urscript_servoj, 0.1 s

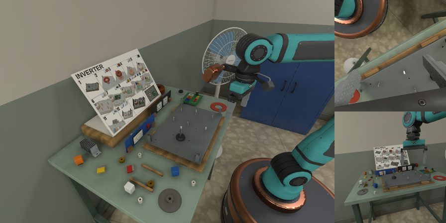R joints -48 -23 114 1 89 45, 300 269 1018, -2 1 -100, -4 100 1, 110. Base. Camera 77 818 1385, 62 -53 -58, -66 -75 -1
servoj([-0.8320, -0.3993, 1.9867, 0.0182, 1.5555, 0.7893])
rq_move(0)
set_base([0.000, 0.000, 0.0000])

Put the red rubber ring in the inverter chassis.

servoj([-0.6236, -0.4041, 2.0368, 0.0002, 1.5130, 0.5768])
